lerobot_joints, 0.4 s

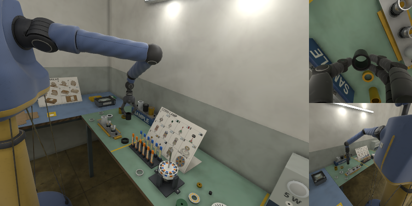R joints 48 87 -77 109 -62 -12 18, 476 -660 113, 1 -1 -100, -2 100 -1, 43, tips 0 -33 176, 15 33 178, -15 33 178. Torso joints 889. Base. Camera -833 -720 730, 93 -12 -36, -9 -99 10
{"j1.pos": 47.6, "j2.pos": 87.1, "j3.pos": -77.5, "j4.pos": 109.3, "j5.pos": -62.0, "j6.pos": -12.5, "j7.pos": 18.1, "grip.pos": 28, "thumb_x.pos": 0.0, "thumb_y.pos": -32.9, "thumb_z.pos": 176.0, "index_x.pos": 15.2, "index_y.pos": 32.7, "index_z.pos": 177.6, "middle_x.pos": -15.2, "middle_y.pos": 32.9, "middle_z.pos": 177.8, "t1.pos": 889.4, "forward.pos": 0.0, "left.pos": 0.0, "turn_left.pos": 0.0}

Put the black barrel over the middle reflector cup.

{"j1.pos": 47.4, "j2.pos": 87.6, "j3.pos": -76.8, "j4.pos": 116.5, "j5.pos": -64.0, "j6.pos": -14.9, "j7.pos": 7.4, "grip.pos": 19, "thumb_x.pos": 0.0, "thumb_y.pos": -15.0, "thumb_z.pos": 170.1, "index_x.pos": 15.2, "index_y.pos": 18.6, "index_z.pos": 173.8, "middle_x.pos": -15.2, "middle_y.pos": 18.8, "middle_z.pos": 173.6, "t1.pos": 889.4, "forward.pos": 0.0, "left.pos": 0.0, "turn_left.pos": 0.0}
